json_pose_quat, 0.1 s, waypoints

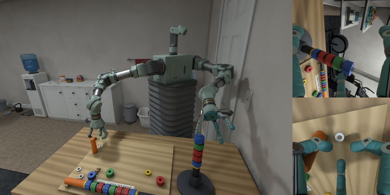R 84 -655 79, 3 -1 -100, -12 99 -2, 37, tips 0 -26 133, 23 13 132, -23 13 133. L 629 -238 277, 71 -50 -50, 64 15 75, 142, tips 0 82 147, 71 -41 147, -71 -41 147. Base. Camera 968 -763 671, -82 44 -35, 48 87 -4
{"right": {"position": [0.084, -0.655, 0.079], "rotation": [0.016, -0.060, 0.998, -0.008], "gripper": 0.037, "thumb": [0.000, -0.026, 0.133], "index": [0.023, 0.013, 0.132], "middle": [-0.023, 0.013, 0.133]}, "left": {"position": [0.629, -0.238, 0.277], "rotation": [0.490, 0.641, 0.581, 0.106], "gripper": 0.142, "thumb": [0.000, 0.082, 0.147], "index": [0.071, -0.041, 0.147], "middle": [-0.071, -0.041, 0.147]}, "base": [0.000, 0.000, 0.000]}

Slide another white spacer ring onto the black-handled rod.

{"right": {"position": [0.084, -0.655, 0.054], "rotation": [0.002, -0.067, 0.998, -0.003]}, "left": {"rotation": [0.488, 0.639, 0.585, 0.108]}}
